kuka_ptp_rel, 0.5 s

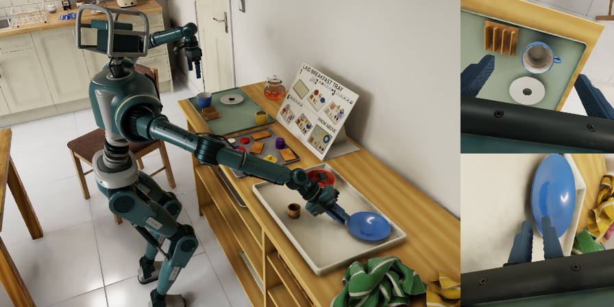R joints 87 63 -122 49 -121 24 -21, 571 -723 33, 56 -55 -61, 43 -44 79, 15. L joints 103 66 -84 105 100 -105 41, 420 332 215, 0 0 -100, -1 100 0, 110. Torso joints 381. Base. Camera -112 -1535 976, 29 79 -55, 92 -38 -6

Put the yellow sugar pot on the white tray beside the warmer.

R: PTP_REL {A1 10.75, A2 8.63, A3 1.18, A4 27.11, A5 -11.33, A6 17.12, A7 -4.58}
R: GRIP(74.1)
L: PTP_REL {A1 -0.03, A2 -0.12, A3 -0.03, A4 -0.15, A5 -0.03, A6 0.01, A7 -0.04}
